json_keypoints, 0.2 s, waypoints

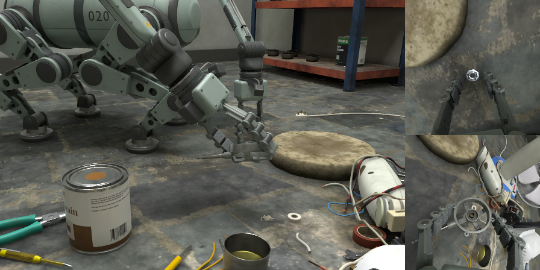R 511 -402 122, 65 20 -73, 67 -60 43, 90. L 449 1 22, 3 -4 -100, -80 -60 0, 46. Camera 594 -1053 361, -25 92 -31, 96 26 1
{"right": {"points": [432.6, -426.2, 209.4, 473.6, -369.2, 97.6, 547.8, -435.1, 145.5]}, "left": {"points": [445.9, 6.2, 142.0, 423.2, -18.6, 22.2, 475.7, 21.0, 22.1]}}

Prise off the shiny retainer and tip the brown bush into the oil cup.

{"right": {"points": [433.2, -430.5, 209.3, 477.9, -377.2, 99.2, 545.3, -437.9, 143.4]}, "left": {"points": [445.9, 6.1, 147.0, 423.2, -18.7, 27.2, 475.6, 20.9, 27.1]}}
